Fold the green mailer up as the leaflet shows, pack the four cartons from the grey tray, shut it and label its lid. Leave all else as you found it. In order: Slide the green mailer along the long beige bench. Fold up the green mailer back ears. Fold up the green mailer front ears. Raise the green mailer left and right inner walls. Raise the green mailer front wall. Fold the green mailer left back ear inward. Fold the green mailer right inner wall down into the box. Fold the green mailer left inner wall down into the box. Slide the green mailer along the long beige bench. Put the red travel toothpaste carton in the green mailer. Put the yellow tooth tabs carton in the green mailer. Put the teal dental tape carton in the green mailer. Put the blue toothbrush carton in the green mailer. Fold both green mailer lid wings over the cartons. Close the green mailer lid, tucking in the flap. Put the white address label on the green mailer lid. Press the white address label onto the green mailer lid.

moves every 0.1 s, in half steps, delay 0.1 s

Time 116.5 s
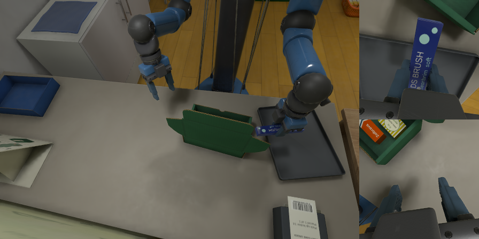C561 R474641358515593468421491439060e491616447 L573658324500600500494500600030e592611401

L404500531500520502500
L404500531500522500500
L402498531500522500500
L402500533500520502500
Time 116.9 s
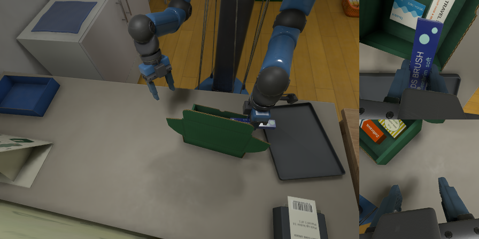C561 R474641358515593468421491439060e491616447 L549658333501600500514500599030e586611403

L404500533500520502500
L414500528502520500500
L429498522502516500500
L454498517500510502500
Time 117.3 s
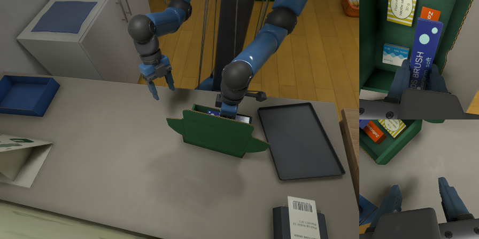C561 R474641358515593468421491439060e491616447 L528658339501600500529500596030e577609402

L479498508
hold
hold
L502500500
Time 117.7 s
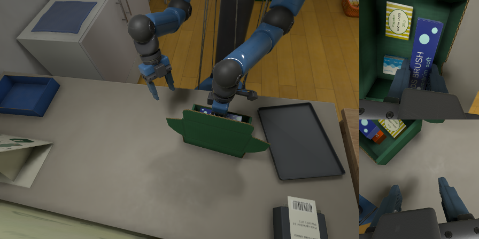C561 R474641358515593468421491439060e491616447 L524657341500600500531500595030e575608402

hold
L500502500
L500512500
L500524500
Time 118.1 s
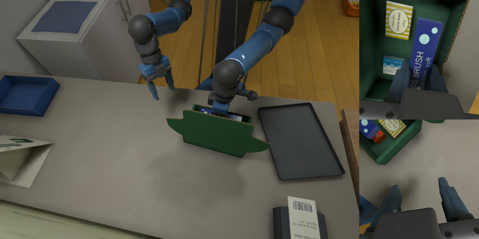C561 R474641358515593468421491439060e491616447 L524658341500600500531500595030e575608402

L500536502
L500542500500502500500
L500540500
L500534500
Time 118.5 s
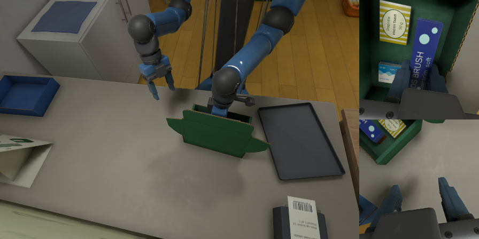C561 R474641358515593468421491439060e491616447 L524666341500600500532500595030e575608402

L500524502
L500514502500500500508
L500508500
hold
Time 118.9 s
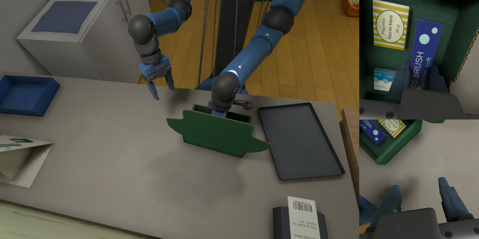C561 R474641358515593468421491439060e491616447 L524671341500600500532500595030e575608402

L500502500
hold
hold
hold
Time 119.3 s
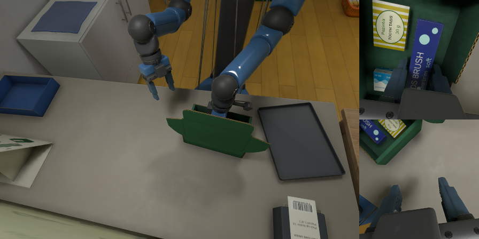C561 R474641358515593468421491439060e491616447 L524672341500600500532500595038e575608402

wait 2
R497496494500494500488 L500472500
R496492485500490502500 L504442498500498500512
R494490479500488504500 L517426492500496504500
R495490475500484504500 L534422482499492508500
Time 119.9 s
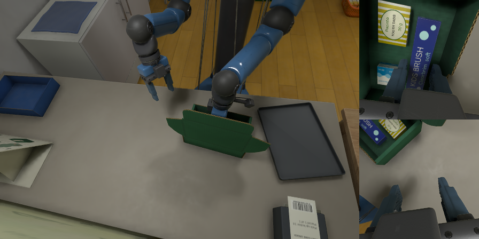C561 R474640357516593468424491436053e490615445 L524665341500600500531500595038e575608402

R495488475500482504500 L558436470498486514500
R493488473498482504500 L577456461498484520500
R493488473498484504500 L588468456497482522500
R495488475500484504500 L588468456498480520500
